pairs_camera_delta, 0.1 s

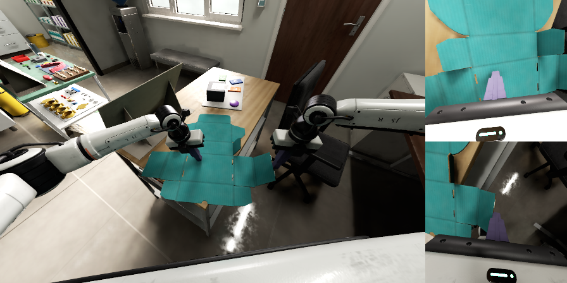R 243 90 544, -7 64 77, 99 11 0, 0. L -60 71 620, 26 54 80, 96 -11 -24, 0. Base. Head -7 50. Camera 1335, 0 -65 -76

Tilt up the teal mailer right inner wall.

R: position x=-36 y=-11 z=-7 rotation rx=+0.0 ry=-2.7 rz=+2.3 | L: position x=-1 y=+6 z=+5 rotation rx=-0.4 ry=-0.3 rz=+0.2 grip=+1
